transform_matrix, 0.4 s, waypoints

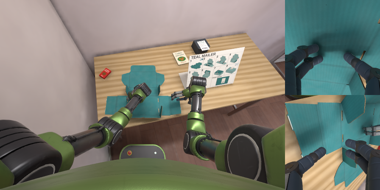R 485 -243 876, 1 59 -81, 0 81 59, 37, tips 0 -21 143, 12 33 147, -12 33 147. L 511 54 800, 17 -4 -99, -3 100 -4, 44, tips 0 31 144, 12 -35 146, -12 -26 146. Base. Head 0 64. Camera 89 0 1747, 44 0 -90, 0 -100 0
right matrix: -1.000 0.005 0.006 0.485 0.007 0.808 0.590 -0.243 -0.002 0.590 -0.808 0.876; gripper: 0.037; thumb: 0.000 -0.021 0.143; index: 0.012 0.033 0.147; middle: -0.012 0.033 0.147
left matrix: -0.986 -0.030 0.166 0.511 -0.036 0.999 -0.035 0.054 -0.165 -0.041 -0.985 0.800; gripper: 0.044; thumb: 0.000 0.031 0.144; index: 0.012 -0.035 0.146; middle: -0.012 -0.026 0.146
base: 0.000 0.000 0.000
head: -0.001 1.117

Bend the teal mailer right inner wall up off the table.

right matrix: -1.000 0.006 0.005 0.485 0.008 0.798 0.603 -0.283 -0.001 0.603 -0.798 0.816; gripper: 0.049; thumb: 0.000 -0.033 0.146; index: 0.012 0.032 0.147
left matrix: -0.986 -0.026 0.164 0.509 -0.035 0.998 -0.049 0.055 -0.163 -0.054 -0.985 0.785; gripper: 0.028; thumb: 0.000 0.026 0.144; index: 0.012 -0.026 0.146
